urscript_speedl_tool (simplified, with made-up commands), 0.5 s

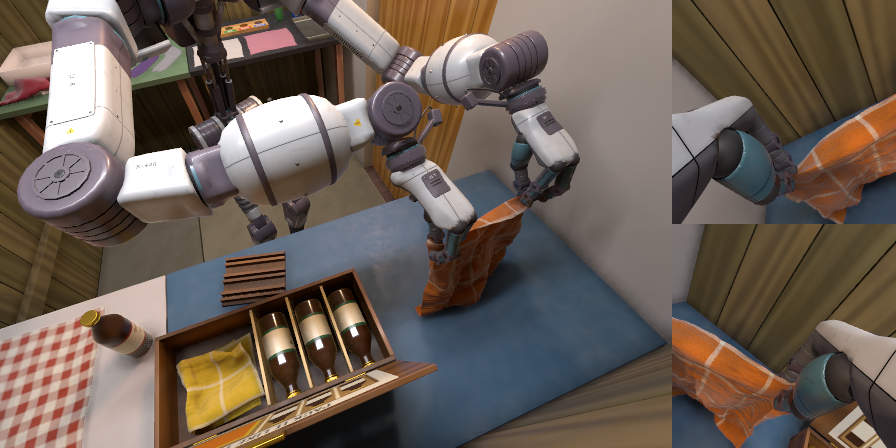R 163 479 310, 9 99 -14, 51 -17 -85, 0, tips 21 52 154, 30 66 156, 5 61 154. L 360 472 423, 10 98 -16, -49 19 85, 0, tips 20 -46 154, 31 -60 154, 6 -62 153. Base. Camera 717, -5 79 61, 100 6 0

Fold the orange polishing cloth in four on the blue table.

right: speedl(in_tool([0.000, -0.142, 0.090, 0.12, 0.00, 0.01]), a=5)
right: rq_move(255)
right: set_thumb([0.000, 0.000, 0.000])
right: set_index([0.000, 0.000, 0.000])
right: set_middle([0.000, 0.000, 0.000])
left: speedl(in_tool([0.000, 0.142, 0.088, -0.12, 0.01, 0.00]), a=5)
left: rq_move(255)
left: set_thumb([0.000, 0.000, 0.000])
left: set_index([0.000, 0.000, 0.000])
left: set_middle([0.000, 0.000, 0.000])
set_base([0.000, 0.000, 0.000])
